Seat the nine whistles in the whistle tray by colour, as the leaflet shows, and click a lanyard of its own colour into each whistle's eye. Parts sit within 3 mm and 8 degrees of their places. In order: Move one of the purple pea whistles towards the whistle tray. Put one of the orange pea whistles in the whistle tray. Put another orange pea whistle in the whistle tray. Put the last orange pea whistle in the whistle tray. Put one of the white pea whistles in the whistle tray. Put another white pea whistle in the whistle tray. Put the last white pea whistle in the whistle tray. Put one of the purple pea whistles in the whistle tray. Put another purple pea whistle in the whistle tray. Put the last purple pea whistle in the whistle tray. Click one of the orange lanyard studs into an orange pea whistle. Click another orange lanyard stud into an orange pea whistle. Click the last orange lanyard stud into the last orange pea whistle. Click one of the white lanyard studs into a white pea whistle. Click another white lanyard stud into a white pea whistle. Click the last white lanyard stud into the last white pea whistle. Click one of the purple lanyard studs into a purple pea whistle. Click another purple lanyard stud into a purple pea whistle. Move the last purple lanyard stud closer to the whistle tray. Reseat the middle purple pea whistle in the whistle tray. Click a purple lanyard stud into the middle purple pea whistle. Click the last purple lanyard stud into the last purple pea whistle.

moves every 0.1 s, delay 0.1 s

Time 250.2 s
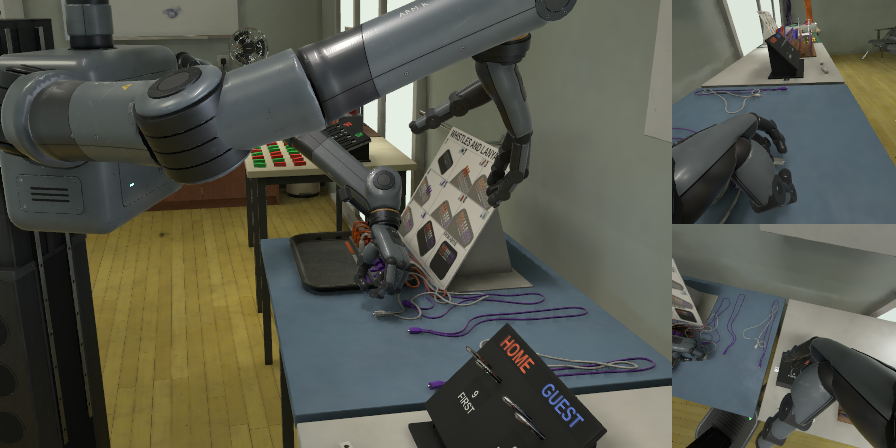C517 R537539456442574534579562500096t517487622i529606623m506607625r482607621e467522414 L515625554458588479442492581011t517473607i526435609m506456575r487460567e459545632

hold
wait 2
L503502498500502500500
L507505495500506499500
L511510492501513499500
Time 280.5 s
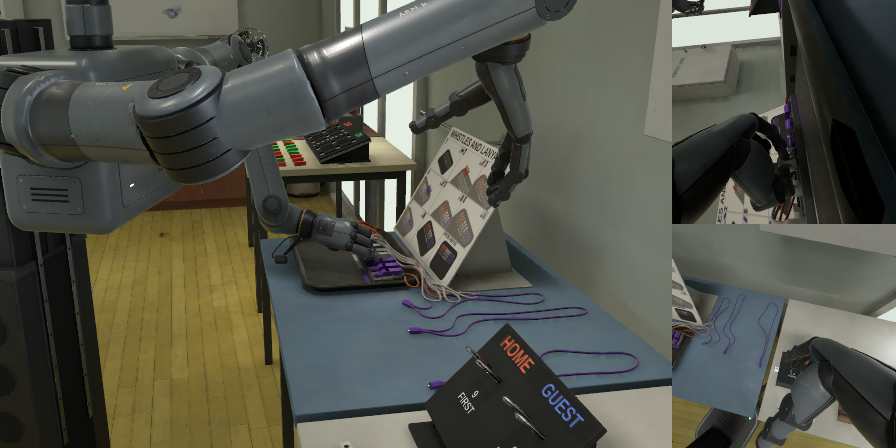C517 R537539456442574534579562500096t517487622i529606623m506607625r482607621e467522414 L518625615577548542442525578000t517467607i525446609m506456568r487458560e441524639

hold
hold
L500501500
L500502500500499499500t500498499i500502499
L499502500t500501500i500499500
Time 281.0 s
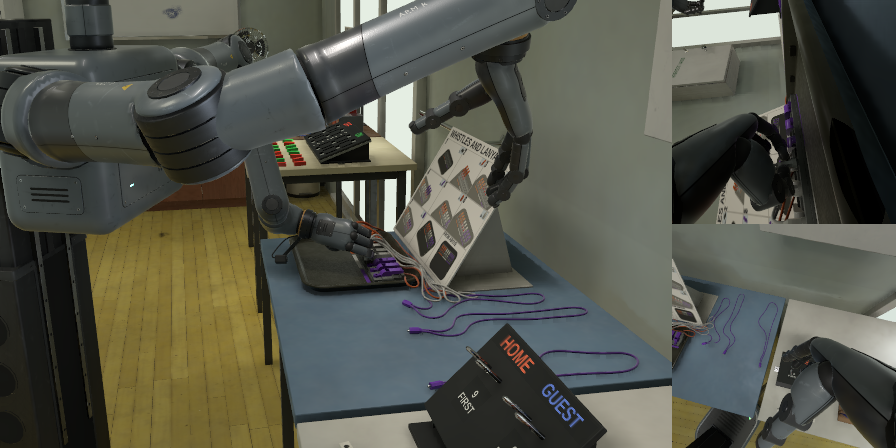C517 R536539456442574534579562500096t517487622i529606623m506607625r482607621e467522414 L518625615577548542442525578000t517467608i525445609m506456567r487458559e441524639

L499501500500500500500
Lt500502500i500498500
L500499500t500503500i500496500m500500501r500500501
L497496498t500506500i501492500m500500504r500501504
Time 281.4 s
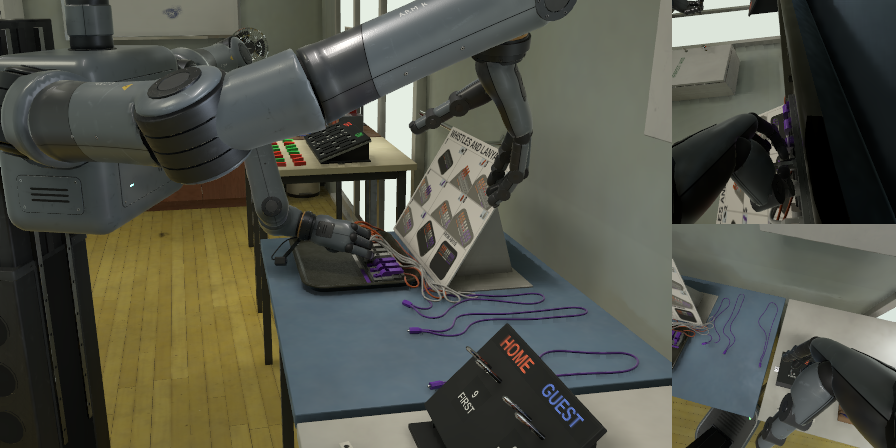C517 R537539456442574534579562500096t517487622i529606623m506607625r482607621e467522414 L518626615577548542442525578001t517468608i525444609m506456567r487459559e441525639

L493491496499502501500t500503500m500500506r500501505
L491480497498509503500t500501500m500500506r500501505
L492472497497518506500r500500504
L503475494497525506500m500500502
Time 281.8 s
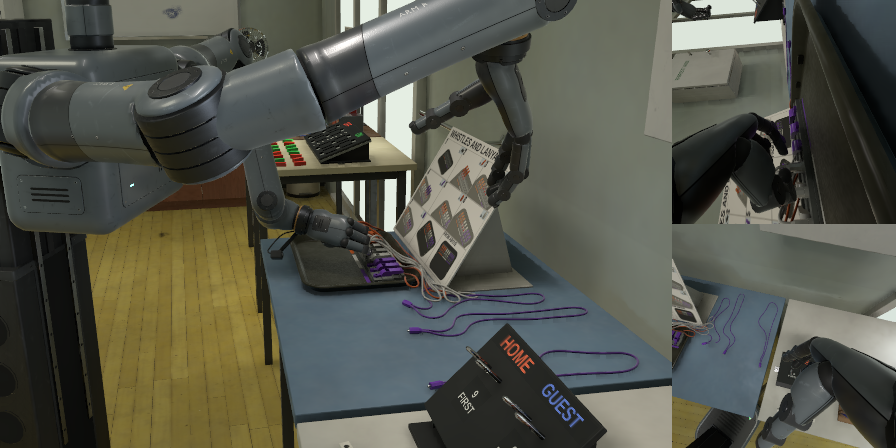C517 R537539456442574534579562500096t517487622i529606623m506607625r482607621e467522414 L516622614579550537446525581009t517472608i525437609m506456572r487460564e441518639

L515482492497529505500m500500501
L521486493498529503500m500500501
L522488494498528501500
L520489492497527501500
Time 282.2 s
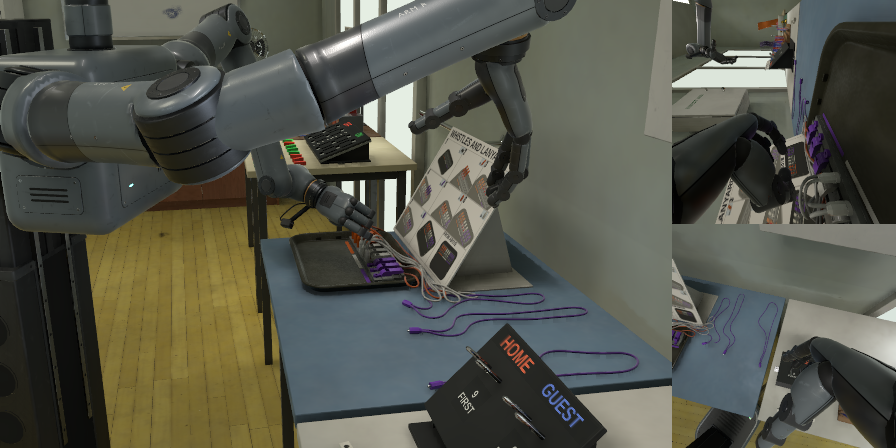C517 R536539456442574534579562500096t517487622i529606623m506607625r482607621e467522414 L519613610582556507476525594009t517471608i525436609m506456574r487459566e442508636

L519490490497527502500
L517493487499525505500
L515496484501524509500
L513498481506523513500
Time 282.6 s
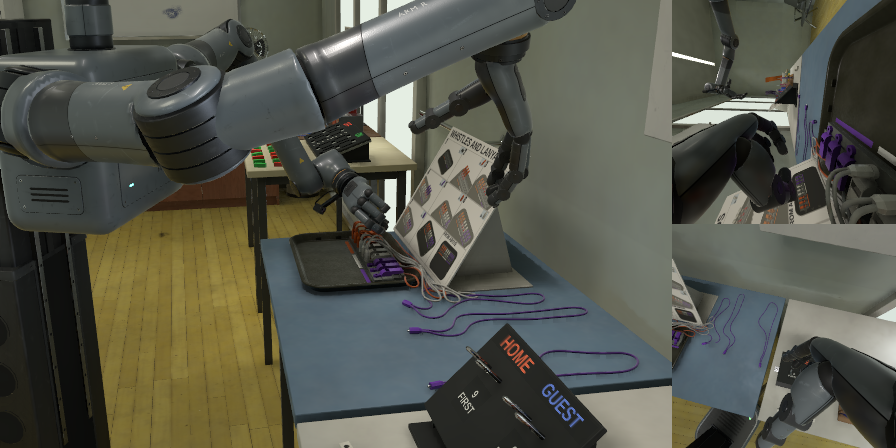C517 R536539456442574534579562500096t517487622i529606623m506607625r482607621e467522414 L528609604574560469517527595009t517471608i525436609m506456575r487459567e442517638

L512500478510523517500
L510502475514521519500
L509503472518520521500
L509504471521518522500
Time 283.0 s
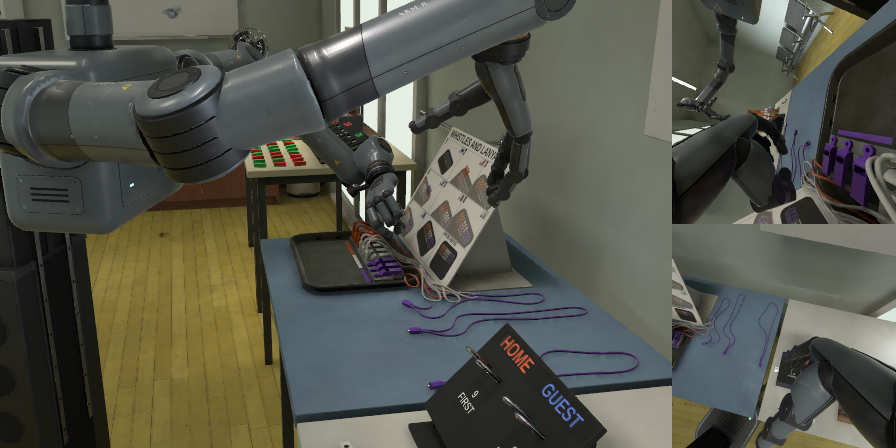C517 R536539456442574534579561500096t517487622i529606623m506607625r482607621e467522414 L532610594545579459542522588009t517471608i525436609m506456575r487459567e451529637

L509506470524516523500
L508508468526513522500
L508510466527511522500
L508513464528509522500
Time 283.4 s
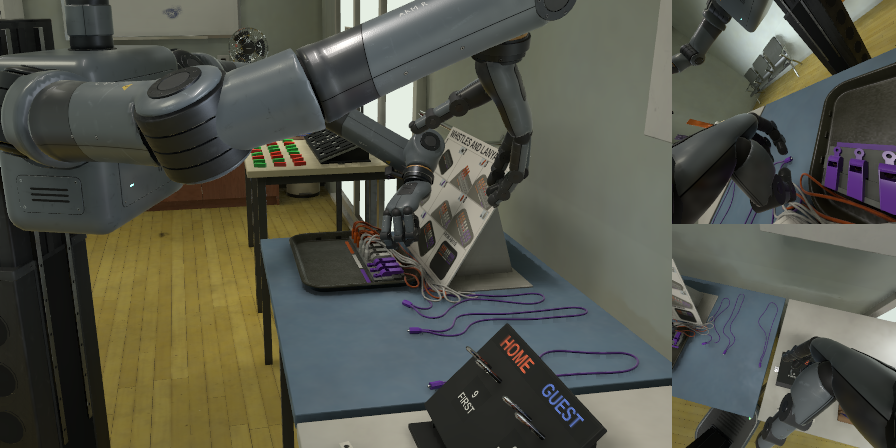C517 R537539456442574534579562500096t517487622i529606623m506607625r482607621e467522414 L535613582507598484557509582009t517471608i525436609m506456575r487459567e471536627

L508516462529508520500
L508520465526505517500
L507522472521503514500
L503517482513502509500
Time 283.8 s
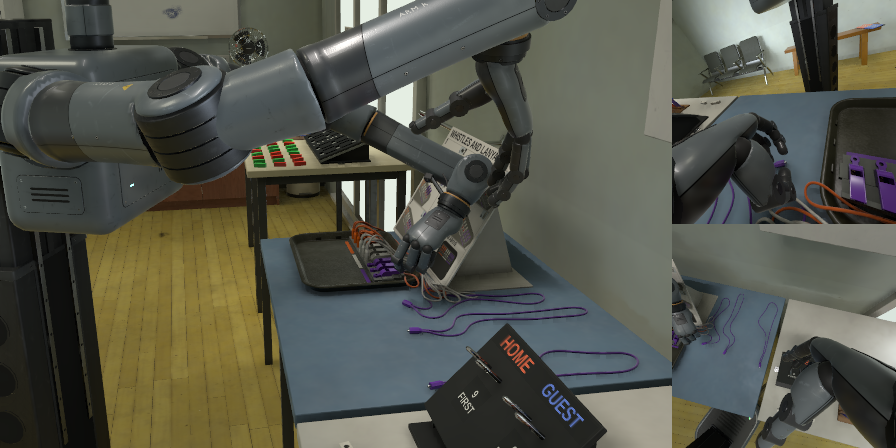C517 R537539456442574534579562500096t517487622i529606623m506607625r482607621e467522414 L537620569478594525564495576009t517471608i525436609m506456575r487459567e492544601

L501509491506501503500
L500504497
L499502499500500500500
hold
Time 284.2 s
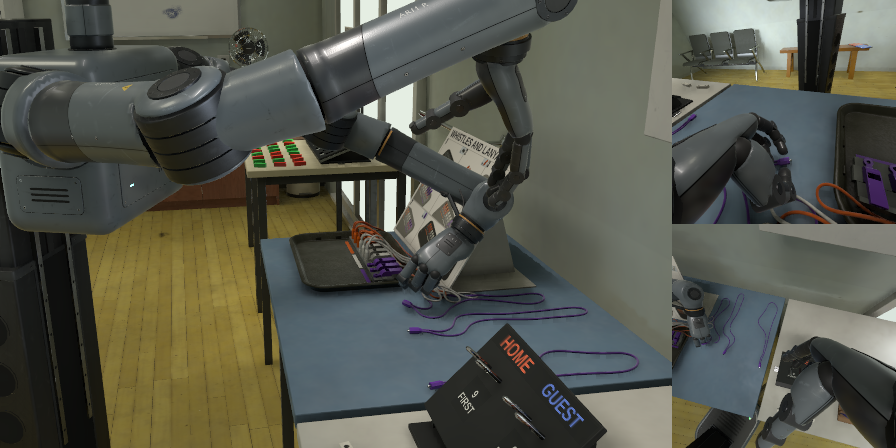C517 R537539456442574534579562500096t517487622i529606623m506607625r482607621e467522414 L538625564471588537566491574009t517471608i525436609m506456575r487459567e497549587

hold
hold
L498502498t500501500i500498499
L495506496
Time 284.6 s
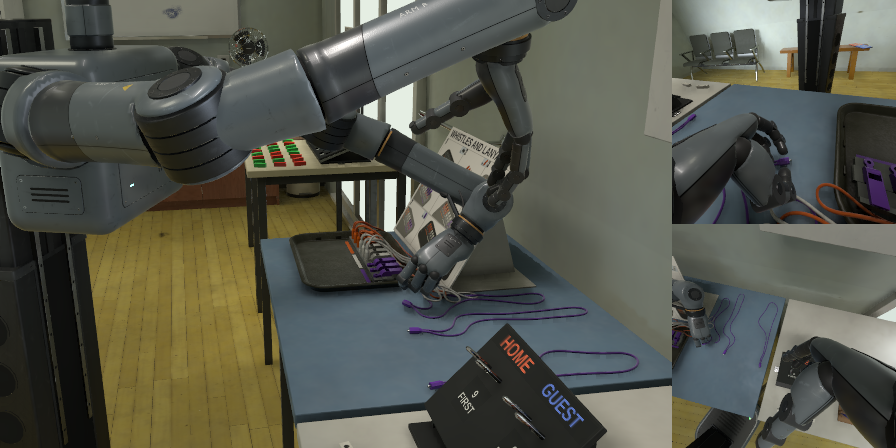C517 R537539456442574534579562500096t517487622i529606623m506607625r482607621e467522414 L538625564471588537566491575009t517471608i525436609m506456575r487459567e496549587

L493511493499500500500
L492516490
L494517492
L496516496
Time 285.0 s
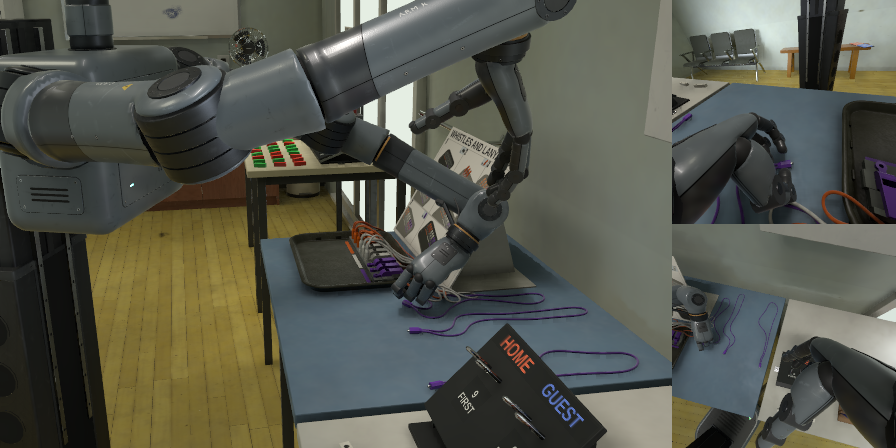C517 R537539456442574534579562500096t517487622i529606623m506607625r482607621e467522414 L535630561470588536566492575010t517472608i526435609m506456575r487459567e496551587

L498511499
L500506500
L500503500
hold
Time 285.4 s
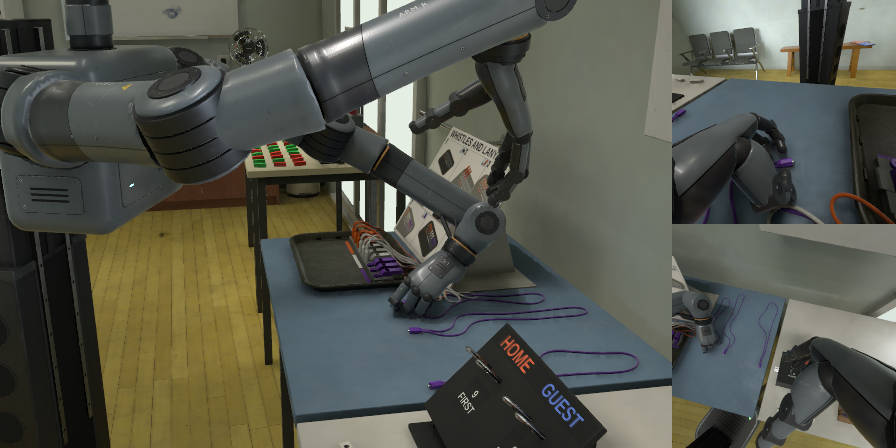C517 R536539456442574534579562500096t517487622i529606623m506607625r482607621e467522414 L534635560470589536566492575010t517472607i526435609m506456575r487459567e495554584

hold
L500501501t500495500i500504500
L500500501
Li500504500
Li499504500
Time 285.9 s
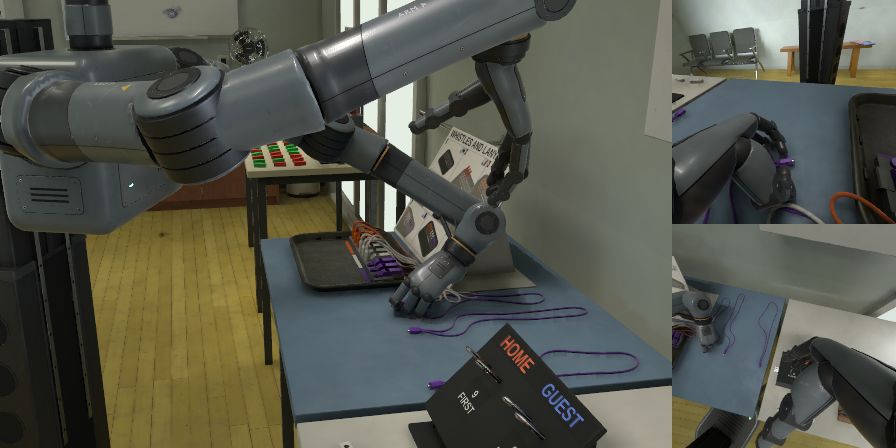C517 R536539456442574534579562500096t517487622i529606623m506607625r482607621e467522414 L534635560471589536566492575006t518469607i525437609m506456575r487459566e495554584

Li499504501
Li499504500
Lt499498501i499505500
Lt499497501i499505500
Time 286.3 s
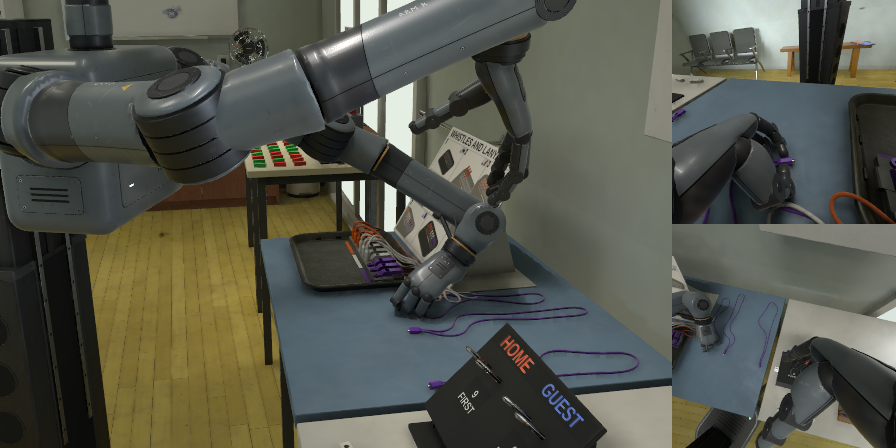C517 R536539456442574534579562500096t517487622i529606623m506607625r482607621e467522414 L534635560471589536566492575001t518467607i525442609m506456575r487459567e495554584

L500500500t499500500i500502499
L500496500t500497498i500504497m500500497r500500498
L500490500t501496498i500505497r500500497
L500479500t501496499i500504499m500500497
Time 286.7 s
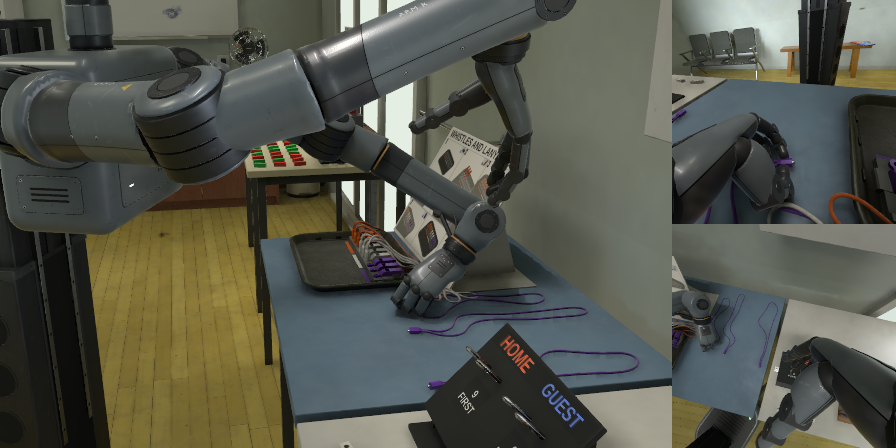C517 R536539456442574534579562500096t517487622i529606623m506607625r482607621e467522414 L534634560471589536566492575000t517467607i525444609m506456574r487459566e495554585

L500467499499499499500t501498500i500502500m500500497r500500497
L502454499496494498500i500502499m500500497r500500497
L505443498492488496500m500500497e494468536
L510441499486481495500
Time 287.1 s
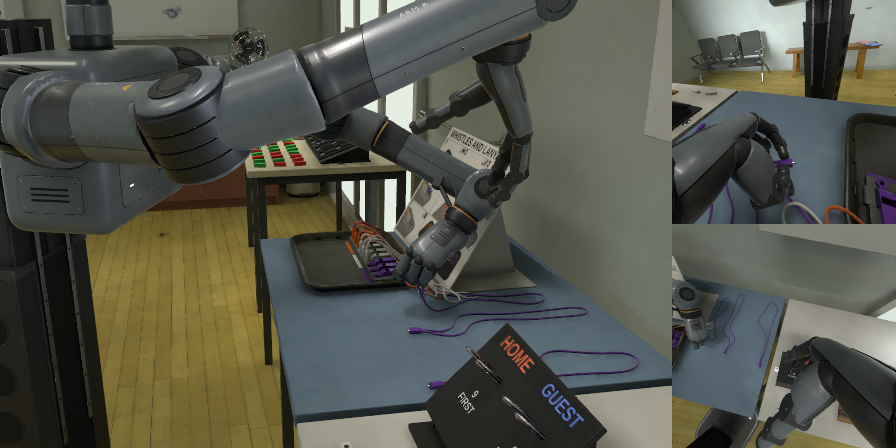C517 R537539456442574534579562500096t517487622i529606623m506607625r482607621e467522414 L535617560471591531561493579000t517466608i525445609m506456570r487459562e495545594

L514443500481476494500t501497499r500499499
L517450503478474493500t501496498i500503498
L520456507477474492500i500504498m500500499r500499499
L522462514478474491500t501495498m500500498r500500498
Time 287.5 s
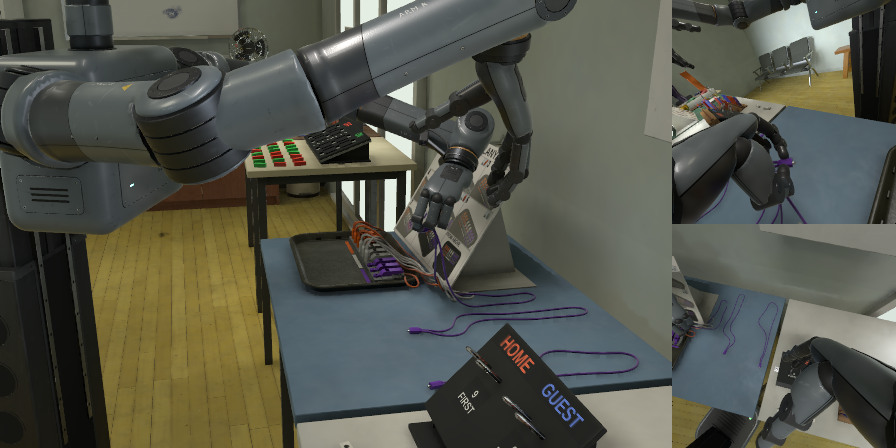C517 R536539456442574534579562500096t517487622i529606623m506607625r482607621e467522414 L542594559477597495531512594000t517466608i525445609m506456568r487459560e487535612

L523468520478474490500r500500498
L525476527479473488500m500500498
L526484533481473486500r500499499
L526491536483472485500
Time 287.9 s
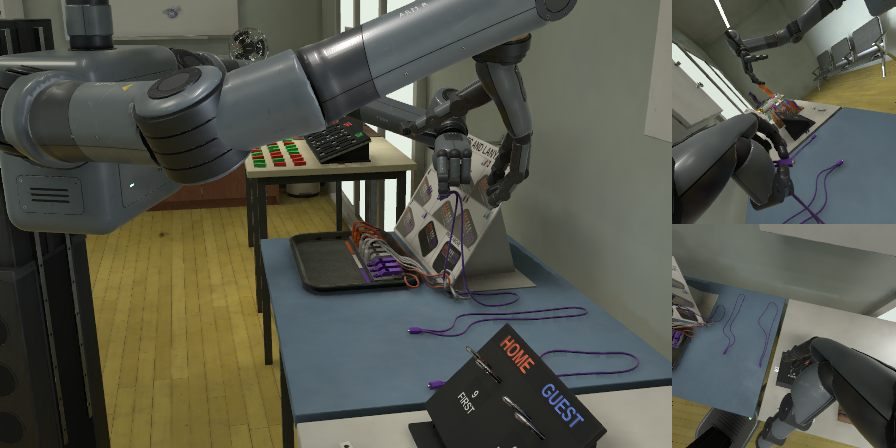C517 R537539456442574534579562500096t517487622i529606623m506607625r482607621e467522414 L553580567503592460498540592000t517466608i525445609m506456566r487458559e473534625

L526496538486471484500
L524502540492470482500
L520507542498470482500
L510513543506471483500
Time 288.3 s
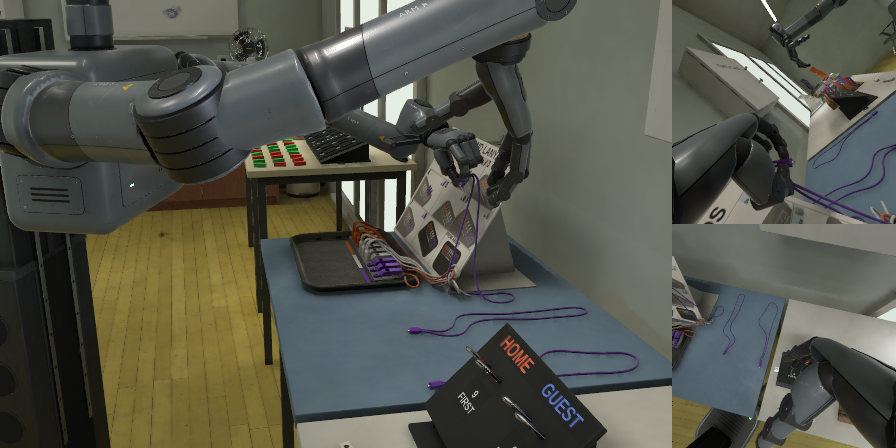C517 R537539456442574534579562500096t517487622i529606623m506607625r482607621e467522414 L564578581538580453477557579000t517466608i525445609m506456566r487458558e459535634

L500519542513473485500
L485524534517479489500
L473528526518484492500
L465529520519487494500
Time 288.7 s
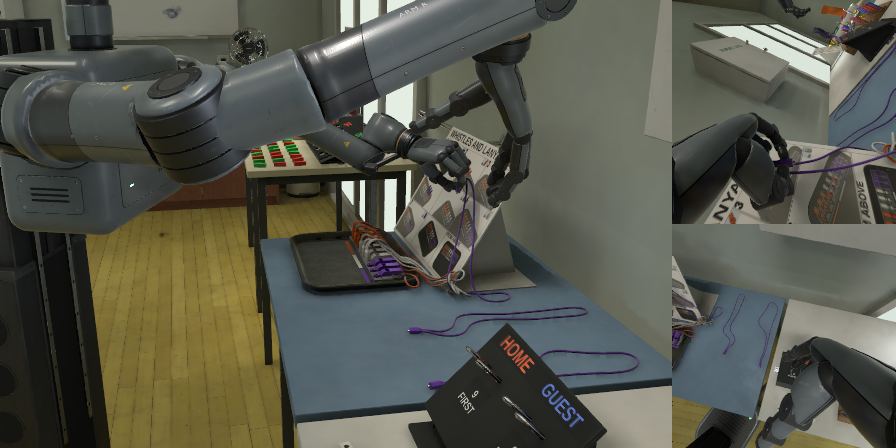C517 R537539456442574534579562500096t517487622i529606623m506607625r482607621e467522414 L565585599566573485460552576000t517466608i525445609m506456566r487458558e442537639

L456532513519489494500t501496499
L449534508518490494500
L446534505516491493500t501496498
L447535503515492492500
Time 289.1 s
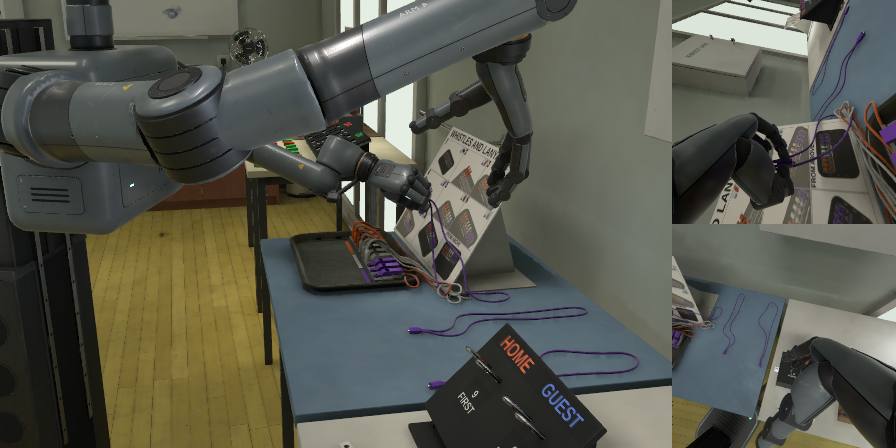C517 R537539456442574534579562500096t517487622i529606623m506607625r482607621e467522414 L544600606573565519450532580000t517466608i525445609m506456566r487458558e417552637

L451537501512493491500
L459538501509494491500
L472536500506494492500
L484529499503496495500
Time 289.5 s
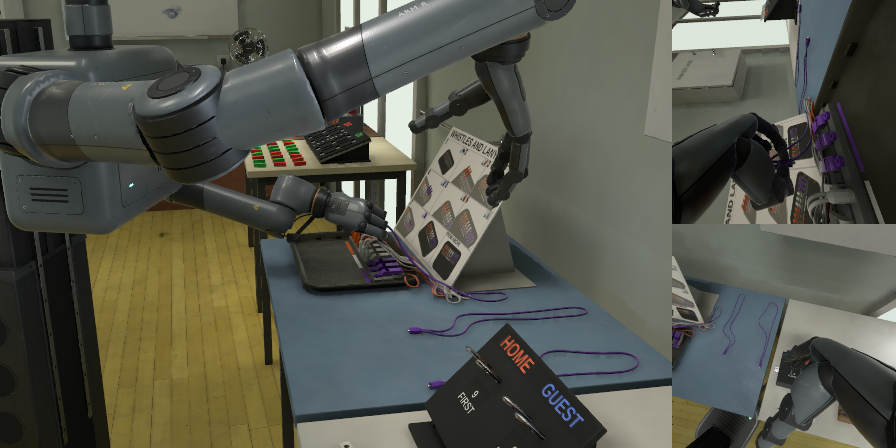C517 R536539456442574534579562500096t517487622i529606623m506607625r482607621e467522414 L525614608577552536446526580000t517466608i525445609m506456566r487458558e390574615

L493519499501498498500t501497499i500502499r500501501
L498510500m500500501r500501502
L499503500500500500500m500500502
Lr500500502
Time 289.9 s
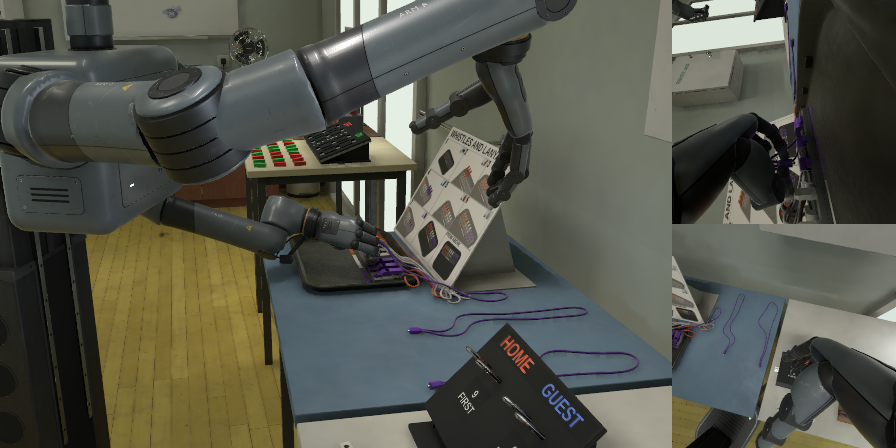C517 R537539456442574534579562500096t517487622i529606623m506607625r482607621e467522414 L521623608578547540444526579000t517466608i525445609m506456566r487458559e386582602

L500500500
hold
hold
hold
L499501500
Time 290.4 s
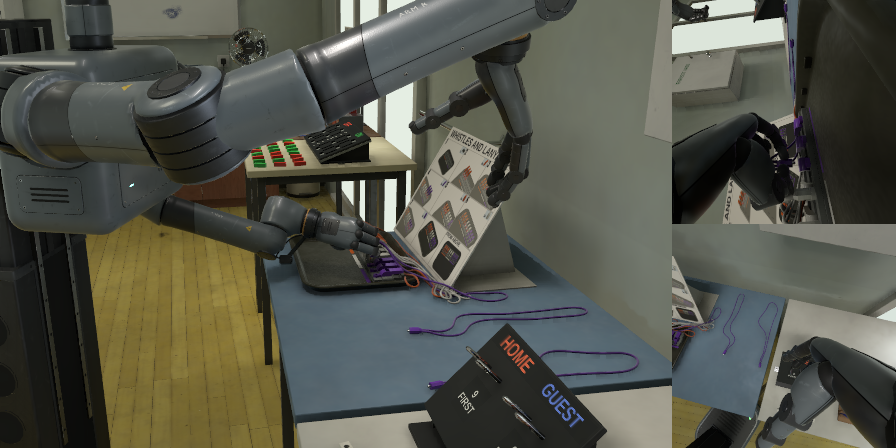C517 R537539456442574534579562500096t517487622i529606623m506607625r482607621e467522414 L521623608578547540444526579000t517466608i525445609m506456568r487458561e386582602

L498502500499499501500
L498504501498498502500
L498505501497498502500
L499506501
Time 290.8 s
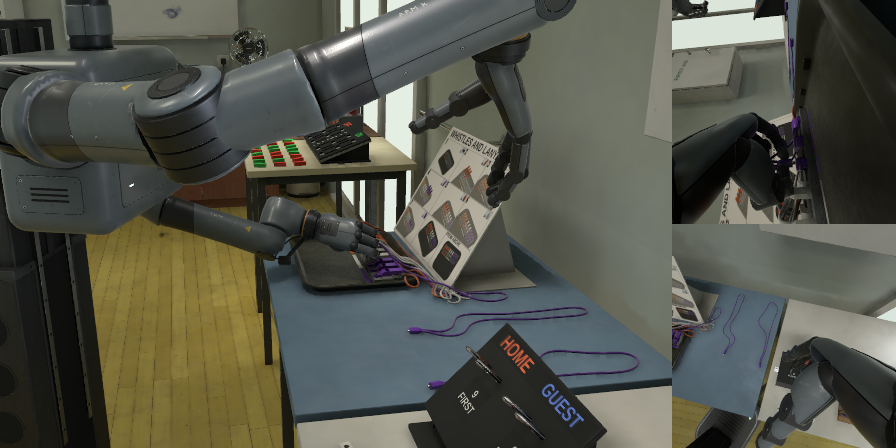C517 R536539456442574534579562500096t517487622i529606623m506607625r482607621e467522414 L520624608577549541442526577000t517466608i525445609m506456568r487458561e386582602

L499505500
L500504500
L500504500
L500504500
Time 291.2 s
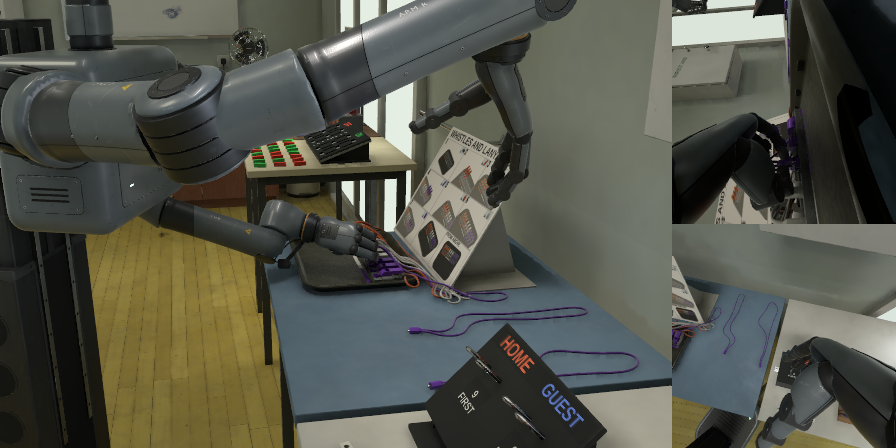C517 R536539456442574534579562500096t517487622i529606623m506607625r482607621e467522414 L520626608576550541442527577000t517466608i525445609m506456568r487458561e386582601

L500505500
L500505501
L500504501
L499503500i500503499m500500501
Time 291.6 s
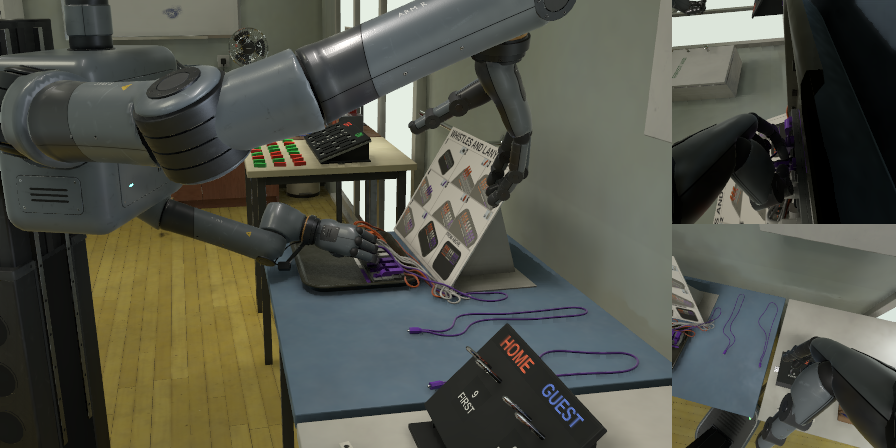C517 R536539456442574534579562500096t517487622i529606623m506607625r482607621e467522414 L520628608576550541442527577000t516466608i525445609m506456568r487458561e386583600

L498502499t502497498m500499500r500500499
Lt502496498i500504498m500500499
L500501501m500500498r500500498
L500499501
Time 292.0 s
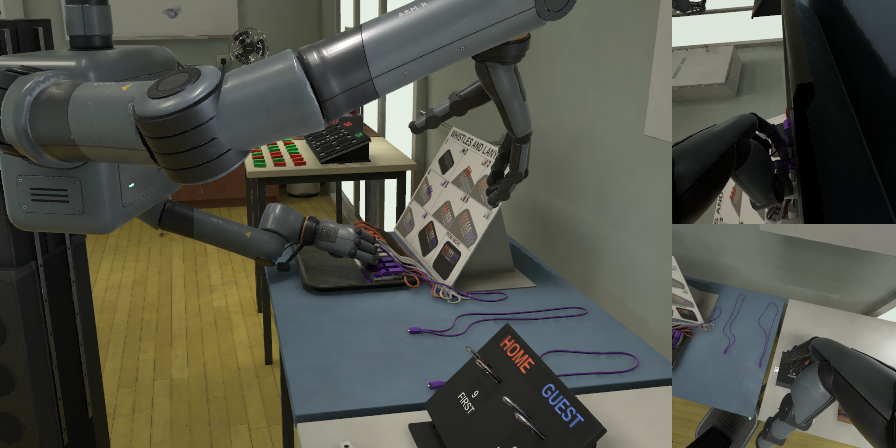C517 R536539456442574534579562500096t517487622i529606623m506607625r482607621e467522414 L519628608576550541442527577000t516466607i525445609m506456567r487458560e386583600

L499497500m500500498
Lt501497499i500503499m500500499
L500498500m500500501r500500501
Lm500500502
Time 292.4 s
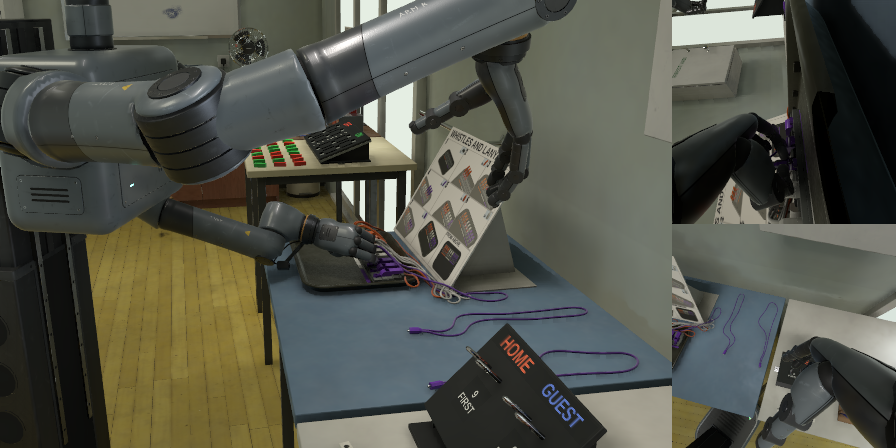C517 R536539456442574534579562500096t517487622i529606623m506607625r482607621e467522414 L519627608576550541441527577000t517466607i525445609m506456565r487458559e386583600

Lr500500502
Lm500500502
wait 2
L500498500
L500497500
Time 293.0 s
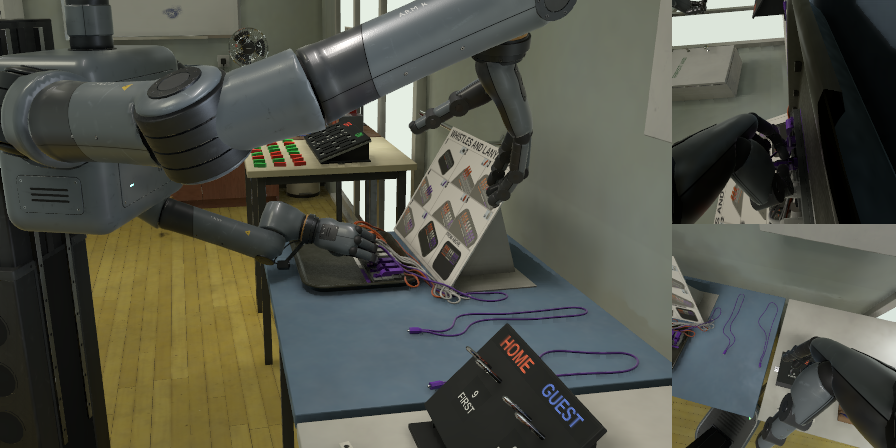C517 R536539456442574534579562500096t517487622i529606623m506607625r482607621e467522414 L519627608576550541442527577000t517466608i525445610m506456568r487458561e386583600

L500495500
L500493500
L500494500
L500496500
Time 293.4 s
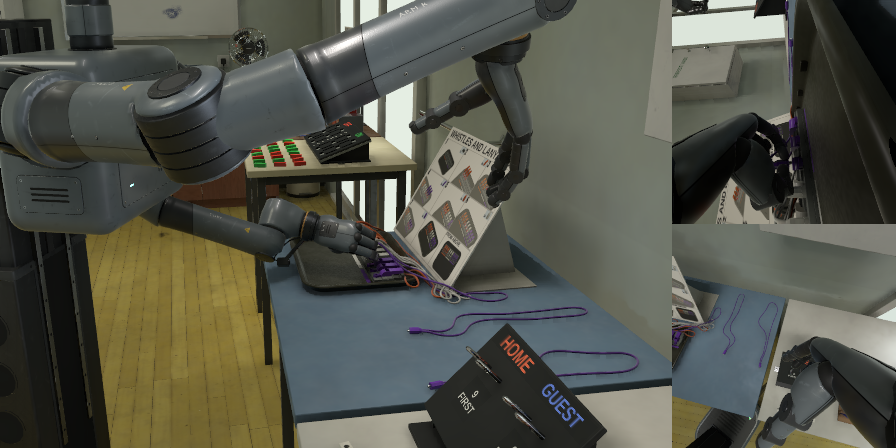C517 R536539456442574534579562500096t517487622i529606623m506607625r482607621e467522414 L519625608576550541442527577000t517466608i525445610m506456568r487458561e385582601

hold
hold
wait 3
L500501500500500501500
L500503500501500501500
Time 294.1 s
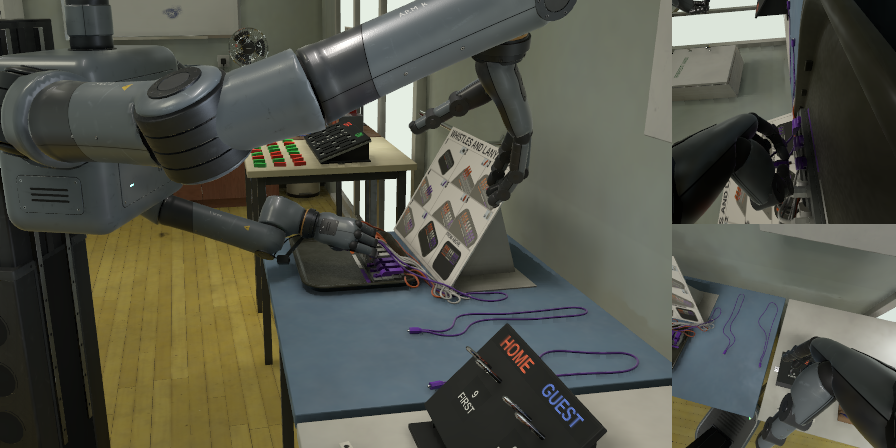C517 R536539456442574534579562500096t517487622i529606623m506607625r482607621e467522414 L519624608576550541442527577000t517466608i525445610m506456568r487458561e385581602

L500505500504501502500
L500507499505501503500
L500506499503501502500
L500504500
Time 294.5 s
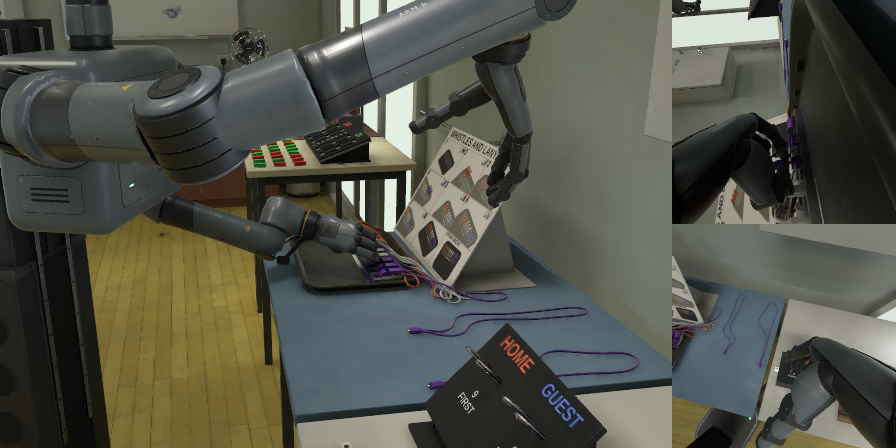C517 R536539456442574534579562500096t517487622i529606623m506607625r482607621e467522414 L519626608575551542441522578000t517466608i525445610m506456568r487458561e386581603

L500503500
L500504500
L500504500
L500504500
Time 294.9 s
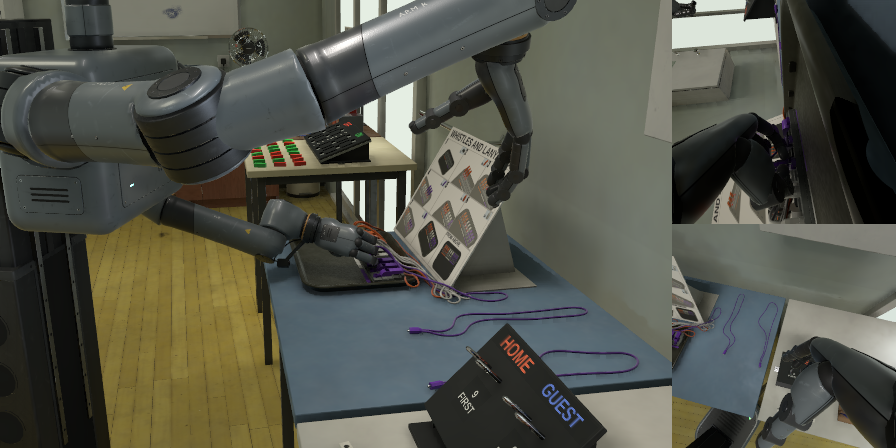C517 R536539456442574534579562500096t517487622i529606623m506607625r482607621e467522414 L519628608575551542442521579000t517466608i525445610m506456568r487458561e386581603

L500504500
L499504500
Li500504497
L498503500m500500499r500500499
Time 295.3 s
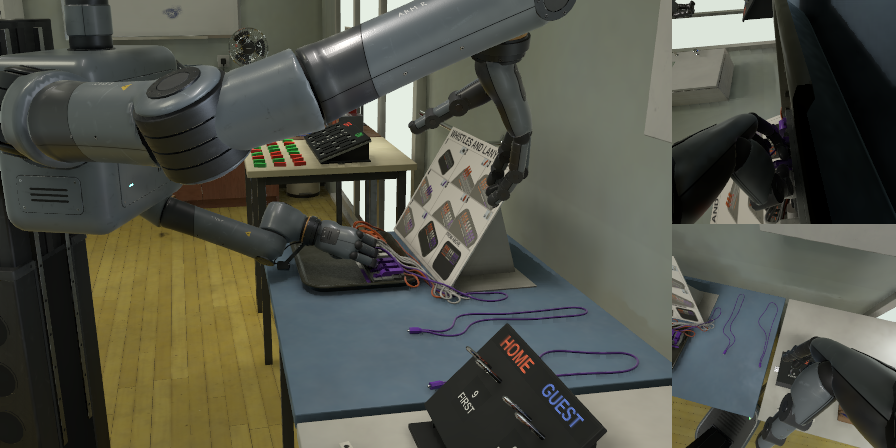C517 R536539456442574534579562500096t517487622i529606623m506607625r482607621e467522414 L519629608575551542442521579000t516466607i525445610m506456568r487458561e387582602

Lt502496499i500505497m500500498r500500498
L499501500t502495498m500500497
L500499500500500501500i499506496m500500497r500499497
L500497500500500502500
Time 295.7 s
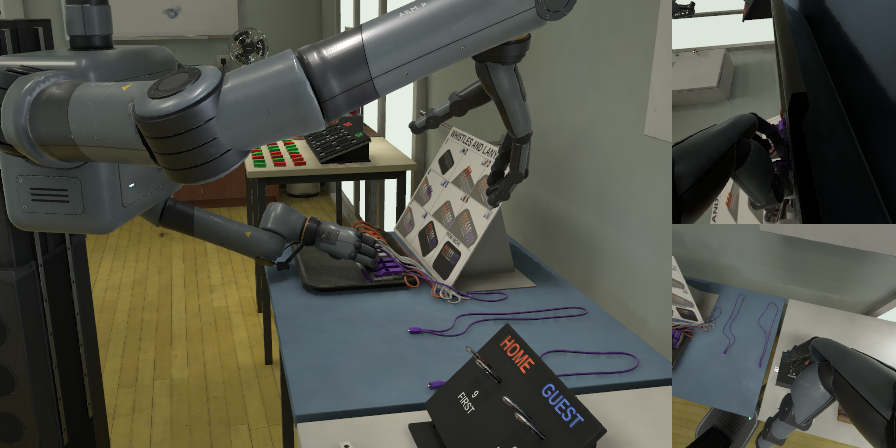C517 R536539456442574534579562500096t517487622i529606623m506607625r482607621e467522414 L519629608575551542442521579000t516466607i525445610m506456567r487458559e386582602

L500496500m500499498
Lt502497499i500504497m500499499
Lt502498500i500503498m500500501r500501501
Lm500501503r500501502
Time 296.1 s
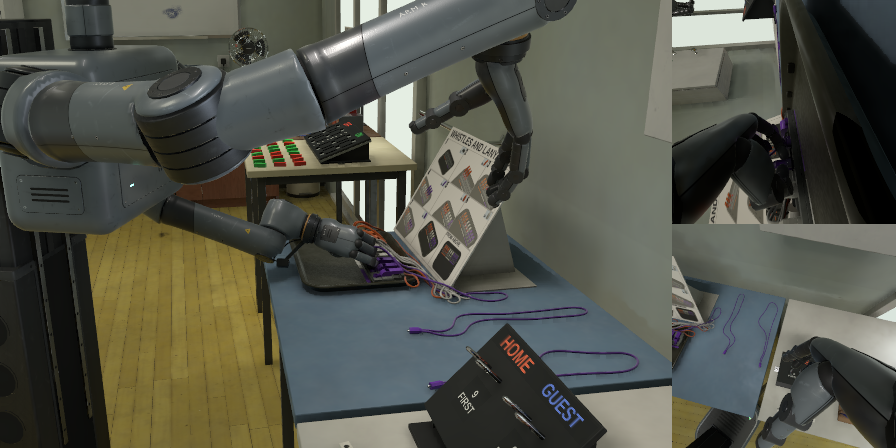C517 R537539456442574534579562500096t517487622i529606623m506607625r482607621e467522414 L519628608574552542441520579000t516466607i525445609m506455564r486457557e386581604

L500500500t502498499r500501503
Lm500500503
hold
hold
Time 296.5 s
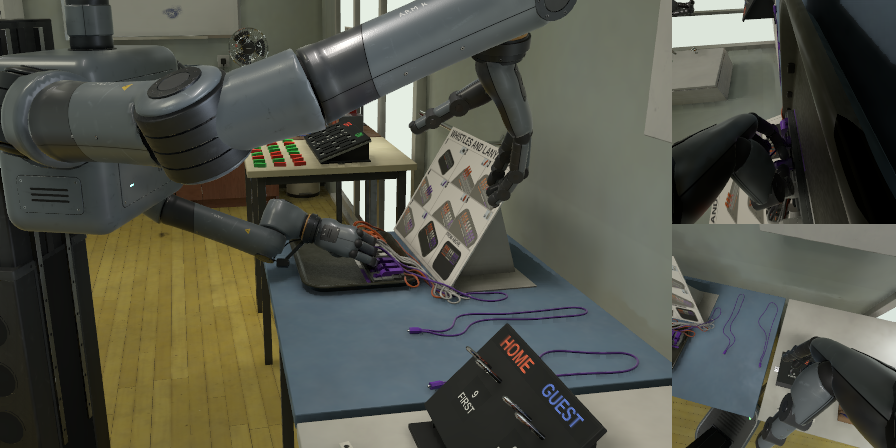C517 R537539456442574534579562500096t517487622i529606623m506607625r482607621e467522414 L519628608574552542441520579000t517466608i525445609m506456567r487458560e386581604

L500501500t501499500i500502499
L500502500t500500501i500500501m500500499
L500502500t500501500i500499500
Lt500502500i500498500
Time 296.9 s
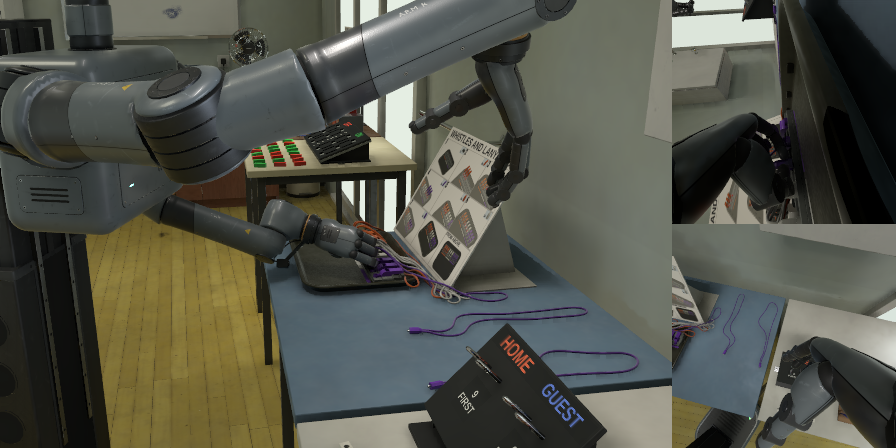C517 R536539456442574534579562500096t517487622i529606623m506607625r482607621e467522414 L519629608574552542441520579000t517467608i525445610m506456568r487458560e386581604

Lt500503499i500497499
L499499500t500503500i500497500
L498495499t500504500i501493500m500501503r500501503
L498490498500500501500t500502500m500501505r500501504
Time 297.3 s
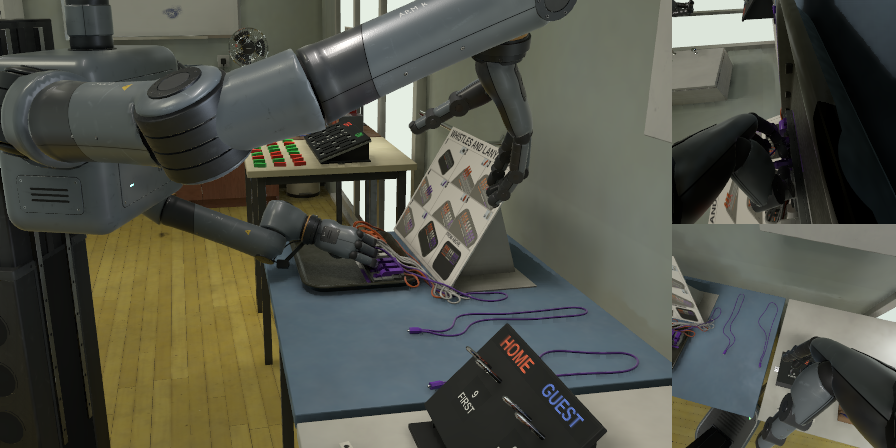C517 R537539456442574534579562500096t517487622i529606623m506607625r482607621e467522414 L519629608574552542441520579004t517469607i525442609m506456567r487458560e386581604

L502480497499501503500m500500506r500501505
L508474494498502506500
L521477481497500512500m500500503r500500503
L533484469497497518500m500500502e560473555
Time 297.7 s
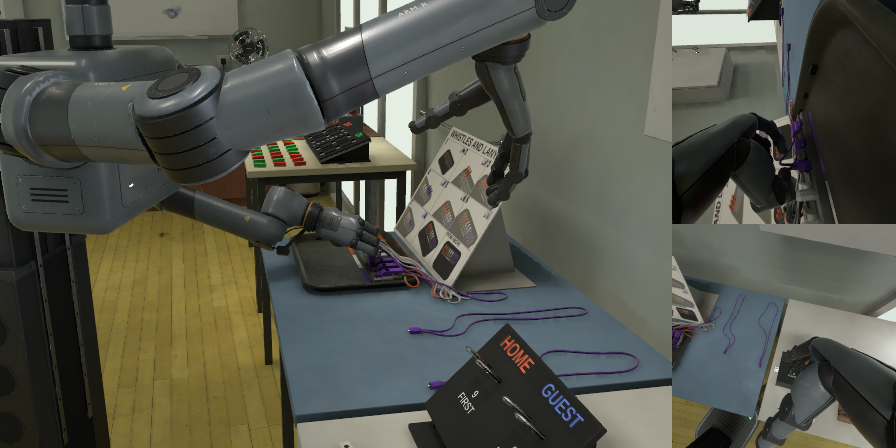C517 R536539456442574534579562500096t517487622i529606623m506607625r482607621e467522414 L519622607573555541442519579008t517471608i525436609m506456573r487460565e388574613

L532489465497492521500e574476545
L525493466496489524500e576480529
L521493467495486526500
L518493466493486527500
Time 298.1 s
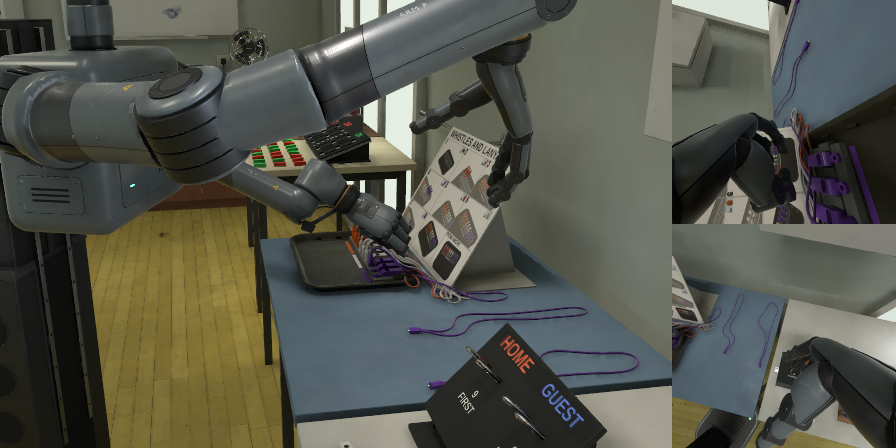C517 R537539456442574534579562500096t517487622i529606623m506607625r482607621e467522414 L532616594553574543432506573009t517471607i525436609m506456575r487460567e417565632

L516494463488490528500
L513495459484497527500
L507498456482508523500
L501501457481517518500
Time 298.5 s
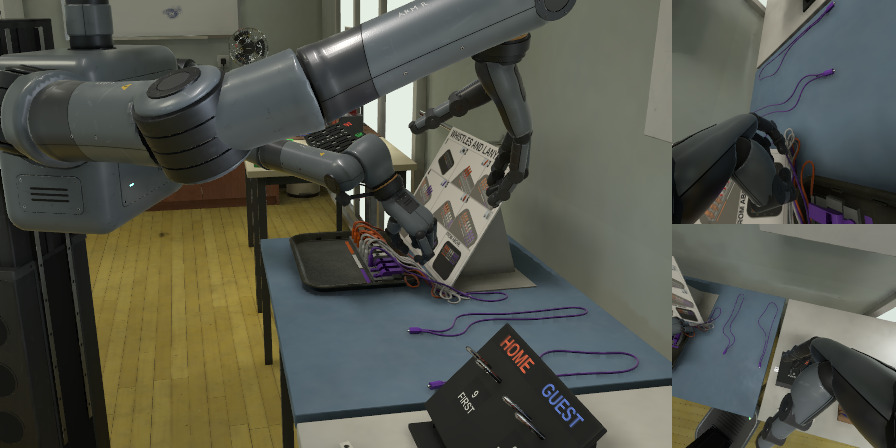C517 R537539456442574534579562500096t517487622i529606623m506607625r482607621e467522414 L539615576507594533423484562009t517471607i526436609m506456575r487460567e446564629

L496503461481522515500e523507486
L495504463482524514500e524510482
L496507461483524516500
L497510459486522519500
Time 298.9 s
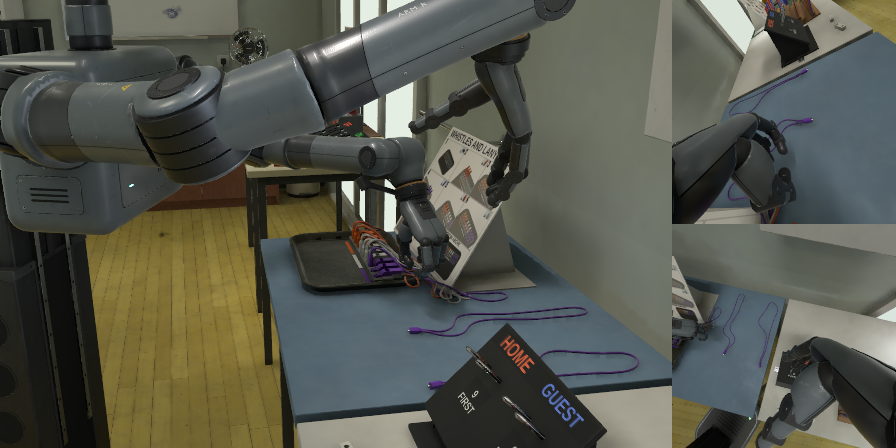C517 R536539456442574534579561500096t517487622i529606623m506607625r482607621e467522414 L537616557488599508450487586009t517471607i526436609m506456575r487460567e458567623

L498516460489517521500
L499520463493512521500
L499517476497506514500
L499510489499502507500
